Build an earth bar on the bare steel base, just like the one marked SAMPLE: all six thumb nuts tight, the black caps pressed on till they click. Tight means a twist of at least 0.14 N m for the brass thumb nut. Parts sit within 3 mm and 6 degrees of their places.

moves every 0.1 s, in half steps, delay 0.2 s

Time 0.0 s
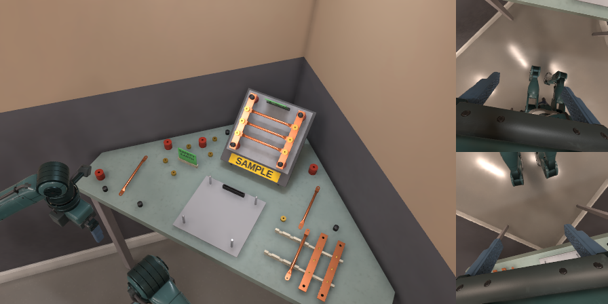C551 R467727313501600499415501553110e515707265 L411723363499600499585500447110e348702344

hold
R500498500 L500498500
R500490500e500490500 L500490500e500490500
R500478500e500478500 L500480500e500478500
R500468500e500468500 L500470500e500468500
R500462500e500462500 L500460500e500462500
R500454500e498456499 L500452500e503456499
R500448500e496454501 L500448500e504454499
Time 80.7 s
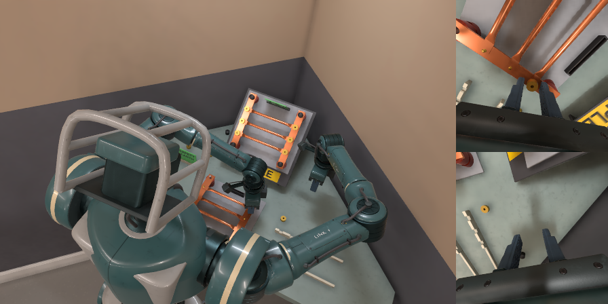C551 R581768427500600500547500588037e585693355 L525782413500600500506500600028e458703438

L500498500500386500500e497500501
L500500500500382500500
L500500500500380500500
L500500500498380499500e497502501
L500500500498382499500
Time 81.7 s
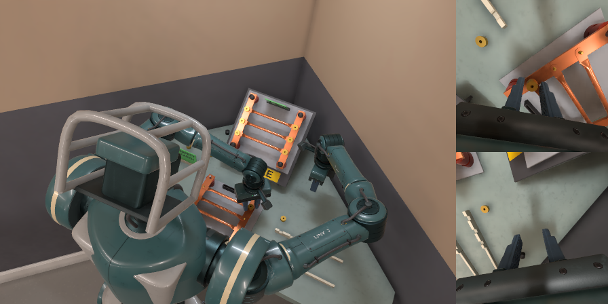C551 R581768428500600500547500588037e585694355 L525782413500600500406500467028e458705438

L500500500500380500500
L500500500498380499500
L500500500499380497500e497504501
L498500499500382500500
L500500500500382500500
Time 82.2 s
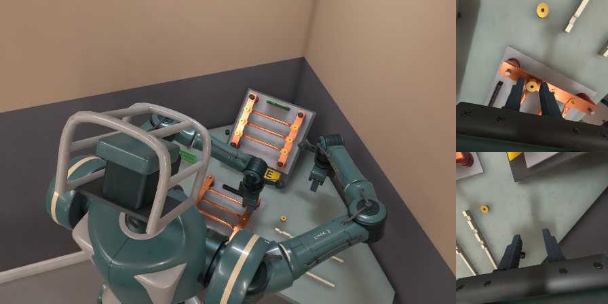C551 R581768428500600500547500588037e585694355 L525782413500600500488500401028e458706438

L500500500500380500500e498508499
L500500500500380500500
L500500500498380499500e500502500
L500500500499380497500
L500500500501382498500
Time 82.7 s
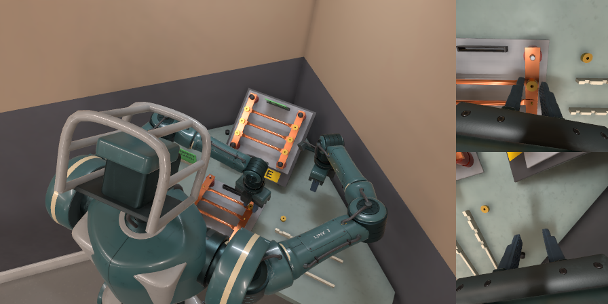C551 R581768428500600500547500588037e585694355 L525782412500600500583500445028e457708438

L498500499500382500500
L500500500500380500500e498506499
L500500500498380499500
L500500500498384499472
L499502502500420500500e500502500
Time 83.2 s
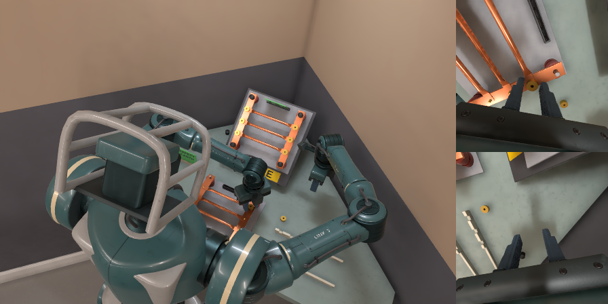C551 R580768428500600500547500588037e585694355 L525782412500600500587500550028e457710438

hold
L500498500500494500500
L500498500500502500500
L501500498500540500500
L501500498500588500500
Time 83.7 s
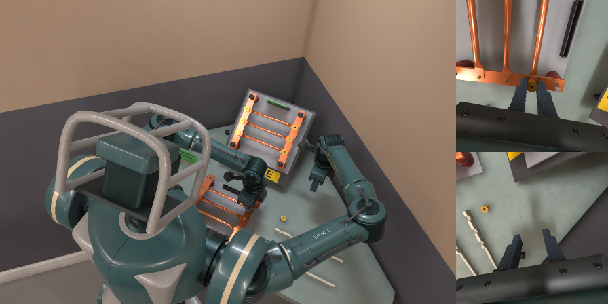C551 R581768428500600500547500588037e585694355 L525782413500600500555500584018e456711438

L500500500500614500500
L500500500500620500500e502488501
L500500500502620501500
L500500500502620501500
L500500500500620500500e502492501
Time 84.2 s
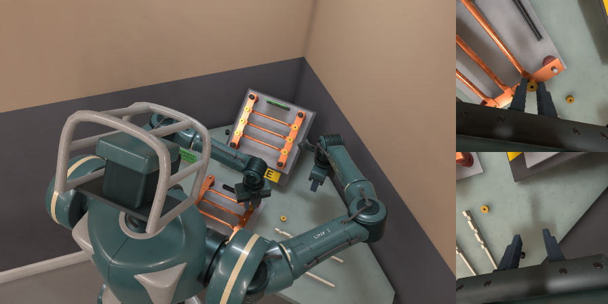C551 R581768428500600500547500588037e585694355 L525782413500600500599500512018e457710438

L498500499500620500500
L498500499502622501500
L498500499502622501500e504492499
L498500499501620503500
L498500499501620503500
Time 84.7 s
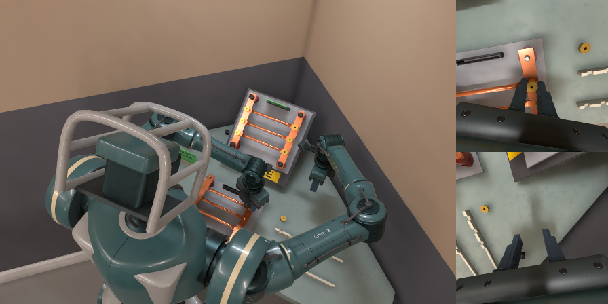C551 R581768428500600500547500588037e585694355 L525782413500600500554500416018e457708438

L498500499502620501500e504490499
L498500499502620501500
L500500500502620501500
L500500500501620503500e503494499
L499500502502622501500
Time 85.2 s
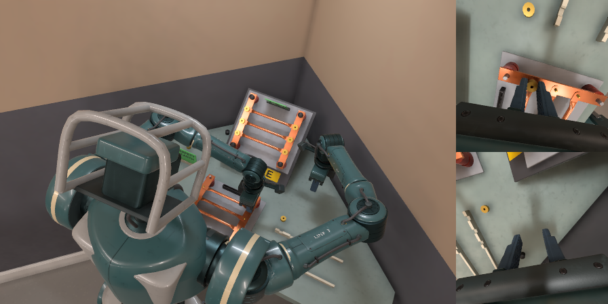C551 R581768427500600500547500588037e585694355 L525782412500600500449500414018e457706438

L499500502502620501500
L499500502502620501500e500492500
L500500500502620501500
L500500500502622501500
L500500500500622500500e504494499
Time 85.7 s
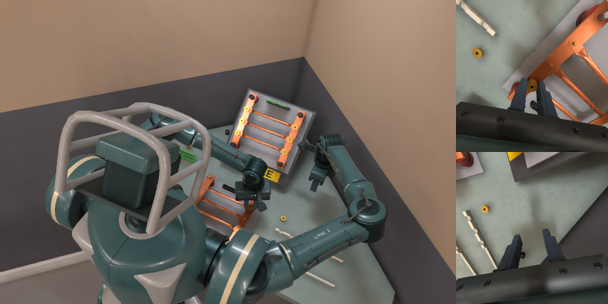C551 R581768428500600500547500588037e585694355 L525782412500600500400500508018e458705438

L500500500500620500500
L500500500502620501500
L500500500502620501500e505496497
L500500500500618500500
L500500500500580500500
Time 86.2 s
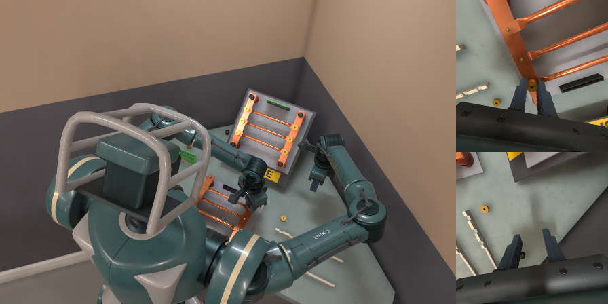C551 R581768428500600500547500588037e585694355 L525782413500600500464500593018e458704438

L500500500500534500500
hold
hold
L500500500500500500514
L500500500500500500510
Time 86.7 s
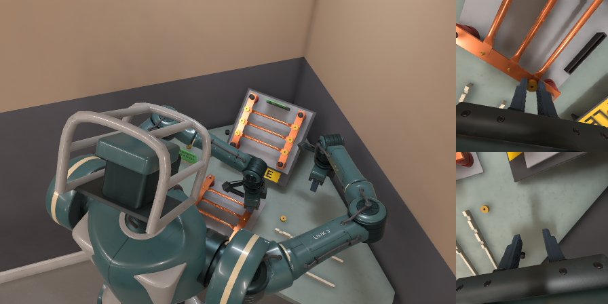C551 R581768428500600500547500588037e585694355 L525782413500600500511500599018e458704438

hold
hold
L500500500500496500500
L500500500500460500500
L500500500500414500500e503498499
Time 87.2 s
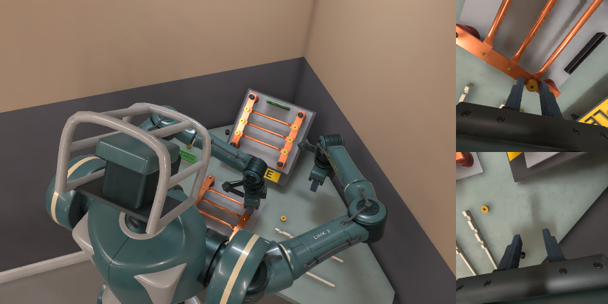C551 R581768428500600500547500588037e585694355 L525782413500600500511500599028e458704438

L500500500500386500500
L502498501500380500500
L500500500500380500500e500502500
L500500500500382500500
L500500500501382498500
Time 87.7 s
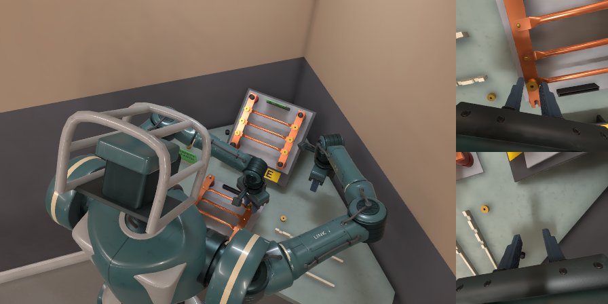C551 R581768427500600500547500588037e585694355 L525782413500600500431500573028e458704438

L500500500501380498500e497500501
L500500500500380500500
L500500500498380499500
L500500500498380499500e497502501
L500500500500380500500
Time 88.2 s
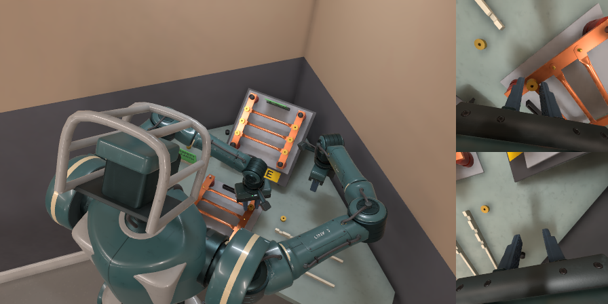C551 R581768428500600500547500588037e585694355 L525782412500600500404500471028e458705438

L500500500500382500500
L500500500498380499500e500504500
L500500500498380499500
L500500500500382500500
L498500499500380500500e500504500
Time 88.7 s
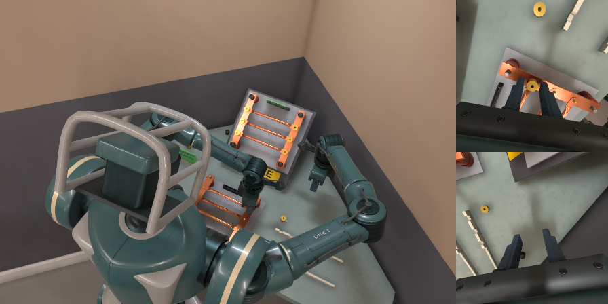C551 R580768428500600500547500588037e585694355 L525782413500600500483500401028e458706438

L500500500500380500500
L500500500500382500500
L500500500498380499500e496510501
L500500500499380497500
L500500500501382498500e500502500
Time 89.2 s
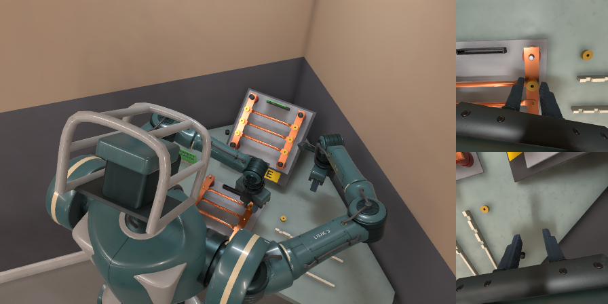C551 R581768428500600500547500588037e585694355 L525782412499600500581501441028e457708438

L500500500500382500500
L500500500500380500500
L498502499500380500500
L500500500498384499472e496508501
L500500500500422500500
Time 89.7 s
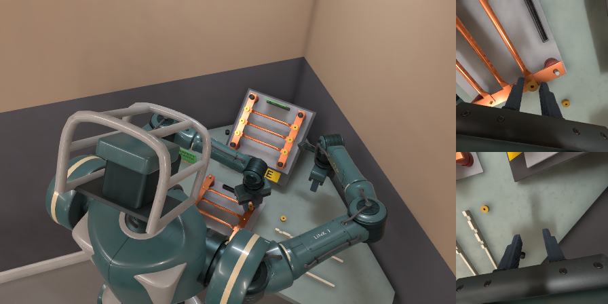C551 R581768427500600500547500588037e585694355 L525782412500600500589500546028e457710438

L499500502500468500500
L500500500
L500500500500502500500
L500500500500540500500
L500500500500588500500
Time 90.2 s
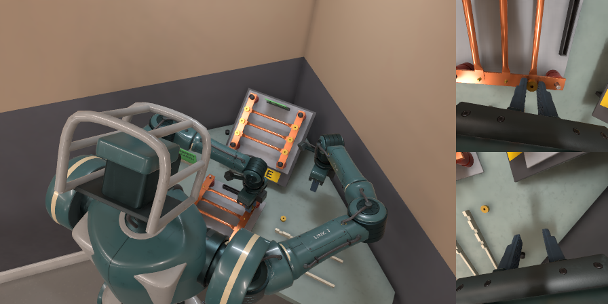C551 R581768428500600500547500588037e585694355 L525782413500600500559500581019e456711438

L500500500500614500500e504484501
L500500500502618501500
L500500500502620501500
L500500500500620500500
L500500500500620500500e502490501
